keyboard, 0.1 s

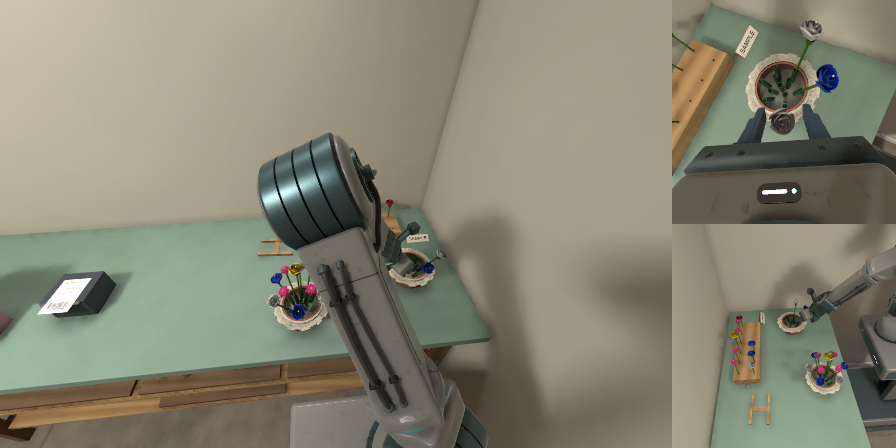R 192 603 501, 44 80 41, 60 8 -80, 52. Base. Camera 736, 0 67 75, 100 0 0

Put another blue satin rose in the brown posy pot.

> d1 r18
